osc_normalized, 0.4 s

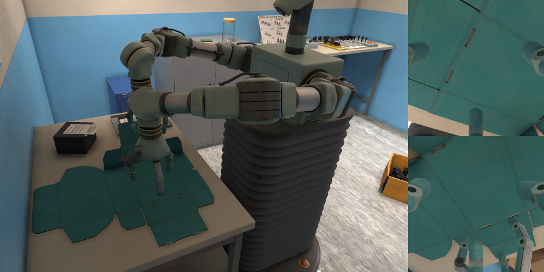R 543 -34 150, -2 6 -100, -56 82 6, 94, tips 0 -59 147, 46 26 147, -46 27 147. L 564 105 76, 0 0 -100, 85 -52 0, 103, tips 0 60 147, 51 -30 146, -51 -30 147. Base. Camera 726 757 602, -38 -78 -50, -91 42 3

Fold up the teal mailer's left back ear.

[0.000, 0.087, -0.444, -0.048, -0.040, 0.490, -0.31, 0.000, 0.006, 0.000, 0.065, 0.037, 0.005, -0.060, 0.031, 0.002, 0.114, 0.176, 0.057, -0.008, 0.018, 0.866, -0.45, 0.000, 0.000, 0.000, 0.000, 0.000, 0.000, 0.000, 0.000, 0.000, 0.000, 0.000, 0.000]
